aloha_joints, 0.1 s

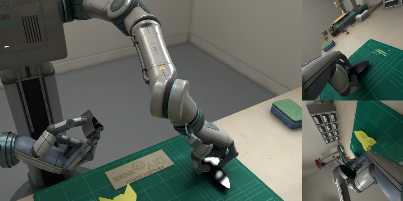R joints 68 34 111 76 140 40 -115, 658 47 1027, 0 86 50, 50 43 -75, 22, tips 15 27 122, 25 64 123, 6 64 123, -8 28 64, -17 31 56. L joints 103 15 47 37 -58 -95 136, 729 300 876, 11 -4 -99, -10 -99 3, 5, tips 18 -29 104, 18 -66 105, 7 -32 73, -8 -29 67, -16 -31 59. Torso joints 722. Camera 1103 -47 1405, -73 37 -57, 44 90 1
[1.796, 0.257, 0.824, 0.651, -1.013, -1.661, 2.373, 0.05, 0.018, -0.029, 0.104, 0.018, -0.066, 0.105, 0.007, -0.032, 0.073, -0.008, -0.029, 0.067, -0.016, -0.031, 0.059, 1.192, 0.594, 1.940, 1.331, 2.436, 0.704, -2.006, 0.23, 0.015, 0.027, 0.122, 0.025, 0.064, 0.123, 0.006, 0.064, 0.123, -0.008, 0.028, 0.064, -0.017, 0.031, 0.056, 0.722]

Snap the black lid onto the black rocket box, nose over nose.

[1.801, 0.257, 0.824, 0.652, -1.009, -1.666, 2.372, 0.00, 0.018, -0.031, 0.103, 0.018, -0.061, 0.103, 0.007, -0.032, 0.074, -0.008, -0.029, 0.066, -0.016, -0.031, 0.059, 1.192, 0.594, 1.940, 1.332, 2.436, 0.703, -2.006, 0.07, 0.019, 0.054, 0.111, 0.022, 0.048, 0.119, 0.005, 0.056, 0.120, -0.008, 0.028, 0.063, -0.016, 0.031, 0.057, 0.722]
